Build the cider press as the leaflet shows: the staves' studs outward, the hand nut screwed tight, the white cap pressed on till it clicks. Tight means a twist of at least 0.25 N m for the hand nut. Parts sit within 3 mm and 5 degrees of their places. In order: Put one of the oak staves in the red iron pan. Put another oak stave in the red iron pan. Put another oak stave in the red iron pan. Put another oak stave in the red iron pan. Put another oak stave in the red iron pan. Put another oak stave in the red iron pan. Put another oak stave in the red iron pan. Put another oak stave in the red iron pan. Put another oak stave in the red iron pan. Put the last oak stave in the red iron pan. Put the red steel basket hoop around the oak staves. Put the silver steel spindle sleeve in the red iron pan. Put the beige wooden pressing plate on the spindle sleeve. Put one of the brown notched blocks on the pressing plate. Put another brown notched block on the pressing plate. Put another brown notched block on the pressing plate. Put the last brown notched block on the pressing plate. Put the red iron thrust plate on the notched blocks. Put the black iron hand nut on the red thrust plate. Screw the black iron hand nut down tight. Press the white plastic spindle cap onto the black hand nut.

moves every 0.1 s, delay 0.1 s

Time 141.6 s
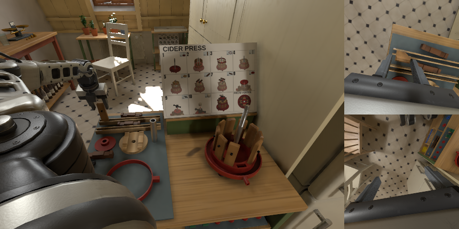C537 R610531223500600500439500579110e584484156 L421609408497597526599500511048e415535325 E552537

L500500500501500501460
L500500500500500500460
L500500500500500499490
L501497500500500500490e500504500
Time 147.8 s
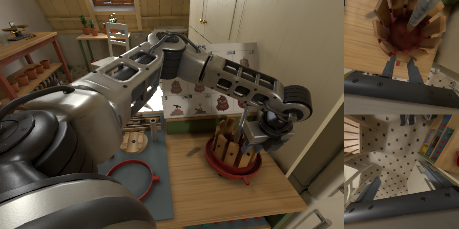C537 R610531223500600500439500579110e584484156 L562600336497596526599500512031e498529343 E552537

L500505500
L500505500
L500505500
hold
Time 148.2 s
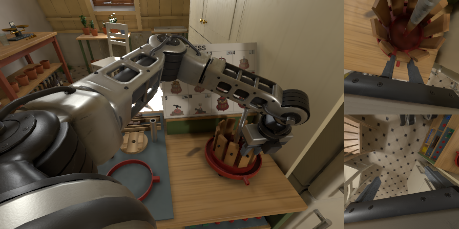C537 R610531223500600500439500579110e584484156 L562603336497596526599500512031e498530343 E552537

hold
hold
L500500500500500500514
L500500500500500500506
hold
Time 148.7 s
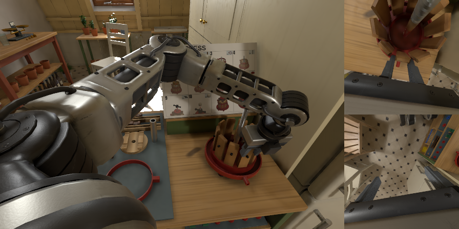C537 R610531223500600500439500579110e584484156 L562603336497596526599500512044e498530343 E552537

hold
L500493498
L500480494
L492481488499507500500
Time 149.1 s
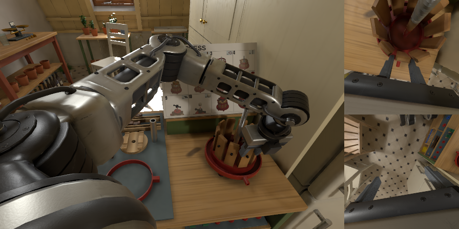C537 R610531223500600500439500579110e584484156 L562602335497596526599500512037e498530342 E552537

L477496482497520500500
L465510480495529501500
L457517482494533501500
L453518487494535502491
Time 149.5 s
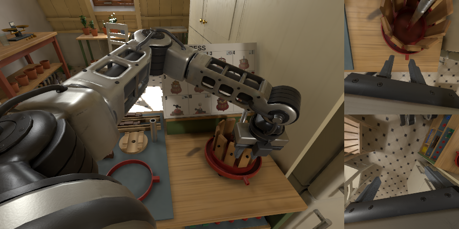C537 R610531223500600500439500579110e584484156 L553599328503597522599501485037e488528346 E552537

L450515492495535503500
L448514496495534503500
L448515500496533504500
L448516503496533504500
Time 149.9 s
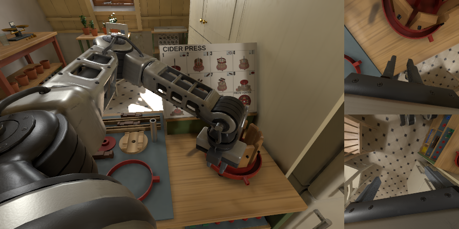C537 R610531223500600500439500579110e584484156 L531606325509599511577500436028e464532348 E552537

L449518505497533504500
L450518506498532505500
L450517508498531506500
L454514509498527505500
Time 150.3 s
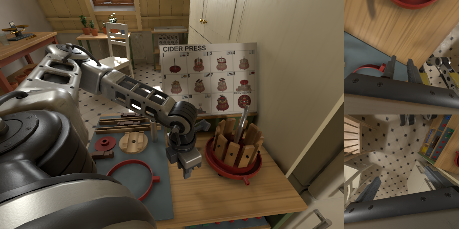C537 R610531223500600500439500579110e584484156 L509614327506600503537500407028e439536342 E552537

L459512508499521503500
L468513506500514502500
L480516504
L490514502
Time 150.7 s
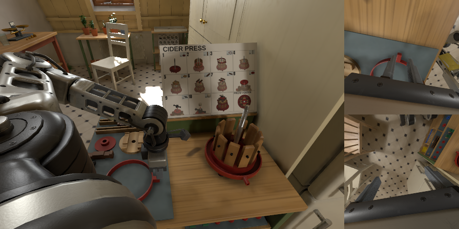C537 R610531223500600500439500579110e584484156 L491620330501600500505500400028e424537333 E552537

L496507501
hold
hold
hold
hold
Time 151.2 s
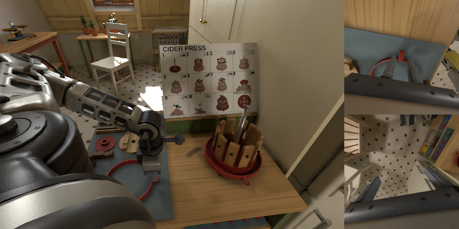C537 R610531223500600500439500579110e584484156 L488624331501600500505500400028e423537332 E552537

hold
L501500500
hold
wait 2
L500508500500500501500
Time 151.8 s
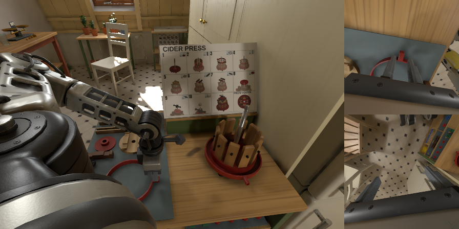C537 R610531223500600500439500579110e584484156 L488624331501600500505500400028e423537333 E552537

L500515500
L500517501
L500516501500500500489
L500513500
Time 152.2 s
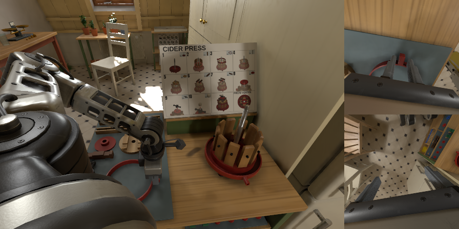C537 R610531223500600500439500579110e584484156 L488630331500600500505500400028e426537335 E552537

L500510499
L498506500
L496502500
hold
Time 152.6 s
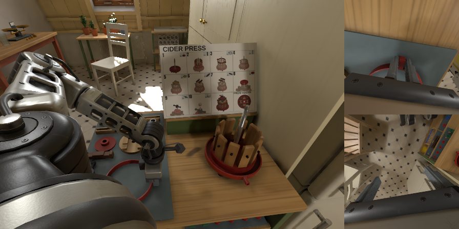C537 R610531223500600500439500579110e584484156 L488633331500600500505500400017e428538337 E552537

hold
L499502500500500501483
hold
hold
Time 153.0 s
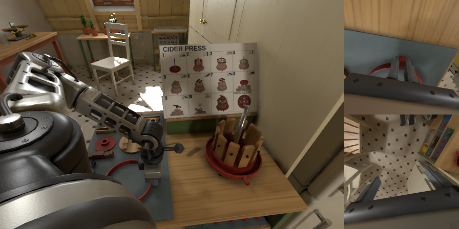C537 R610531223500600500439500579110e584484156 L487633331500600500505500400013e428538336 E552537

hold
L498500500
L498498500
L500493500
L500489500
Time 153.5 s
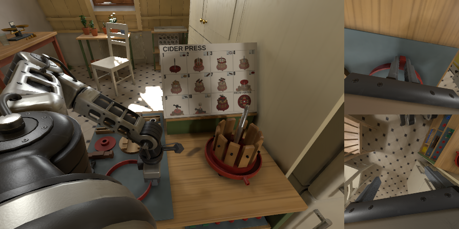C537 R610531223500600500439500579110e584484156 L487633331500600500505500400014e427538336 E552537

L500486500
L500484500
L500484500
L500487500
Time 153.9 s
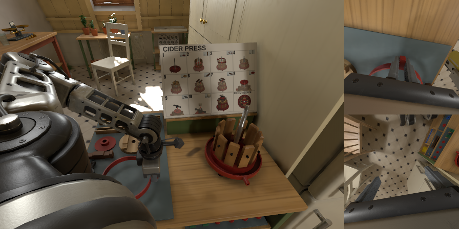C537 R610531223500600500439500579110e584484156 L487627331500600500505500400014e424537333 E552537

L500490500
L500491500
L500494500
L500497500
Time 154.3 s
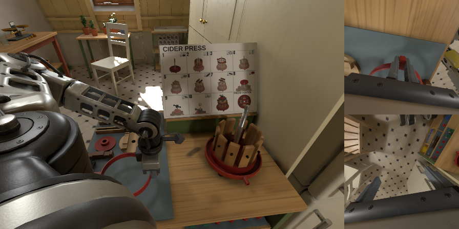C537 R610531223500600500439500579110e584484156 L487623331500600500505500400014e422537332 E552537

hold
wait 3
L499500500
L499500500500500502500
hold
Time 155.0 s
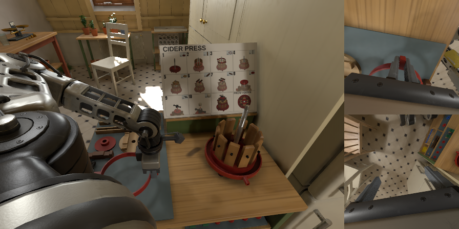C537 R610531223500600500439500579110e584484156 L487623331500600500505500400014e422536332 E552537

hold
L499495499500503501500
L499491499500507501500
L500487500500510501500
